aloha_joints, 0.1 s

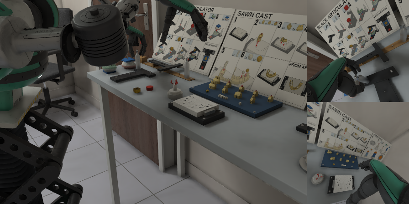R joints 100 20 -69 95 -124 98 -114, 551 8 240, 0 0 -100, 100 0 0, 96, tips 15 -12 123, 21 106 124, 4 106 125, -13 107 122, -28 104 102. L joints 2 145 -29 127 63 -24 104, 419 464 87, 0 -2 -100, -78 -63 2, 35, tips 15 -21 124, 23 -72 125, 6 -71 125, -10 -40 66, -22 -40 59. Torso joints 210. Base. Camera 400 -904 428, 5 92 -39, 100 -8 -5
[0.044, 2.527, -0.504, 2.210, 1.107, -0.418, 1.819, 0.37, 0.015, -0.021, 0.124, 0.023, -0.072, 0.125, 0.006, -0.071, 0.125, -0.010, -0.040, 0.066, -0.022, -0.040, 0.059, 1.740, 0.354, -1.203, 1.665, -2.162, 1.718, -1.989, 1.00, 0.015, -0.012, 0.123, 0.021, 0.106, 0.124, 0.004, 0.106, 0.125, -0.013, 0.107, 0.122, -0.028, 0.104, 0.102, 0.210, 0.000, 0.000, 0.000]

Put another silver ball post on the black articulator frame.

[0.102, 2.538, -0.440, 2.188, 1.353, -0.492, 1.621, 0.37, 0.015, -0.021, 0.124, 0.023, -0.071, 0.125, 0.006, -0.071, 0.125, -0.010, -0.040, 0.066, -0.021, -0.040, 0.059, 1.740, 0.353, -1.203, 1.663, -2.162, 1.718, -1.990, 1.00, 0.015, -0.012, 0.123, 0.021, 0.106, 0.124, 0.004, 0.106, 0.125, -0.013, 0.107, 0.122, -0.028, 0.104, 0.102, 0.210, 0.000, 0.000, 0.000]
